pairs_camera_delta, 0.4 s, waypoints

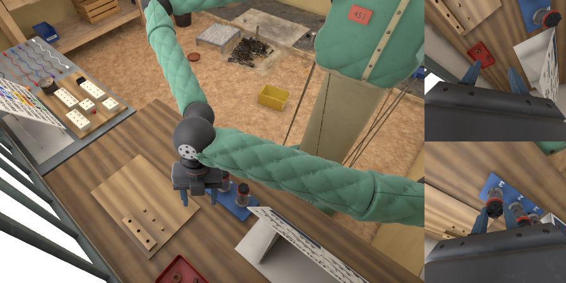R -26 59 900, 5 62 79, 100 -9 1, 32. L -32 149 655, 2 75 67, 100 -4 2, 60. Base. Camera 888, -5 -61 -79

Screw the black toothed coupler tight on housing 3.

R: position x=+0 y=-1 z=+0 rotation rx=+2.9 ry=+31.4 rz=+39.7 grip=-31 | L: position x=+0 y=+0 z=+0 | base forward=+0 left=+0 turn_left=+0.0
